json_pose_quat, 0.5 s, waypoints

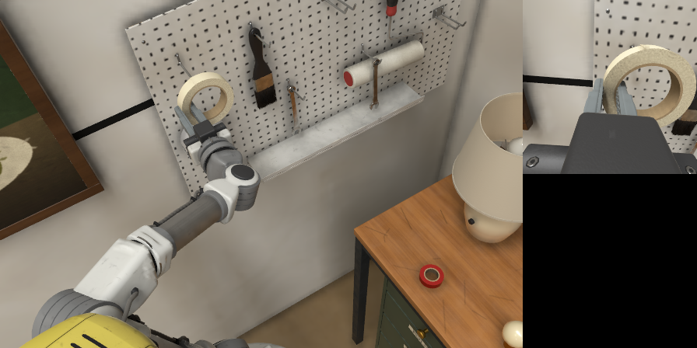R 446 -156 614, 100 -1 -5, -1 -100 -1, 15. Camera -307 -15 1295, 59 -21 -77, -48 -87 -13
{"arm": {"position": [0.446, -0.156, 0.614], "rotation": [0.000, 0.725, -0.004, 0.688], "gripper": 0.015}}

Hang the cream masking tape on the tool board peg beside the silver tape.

{"arm": {"position": [0.502, -0.156, 0.618], "rotation": [0.001, 0.725, -0.004, 0.689], "gripper": 0.000}}
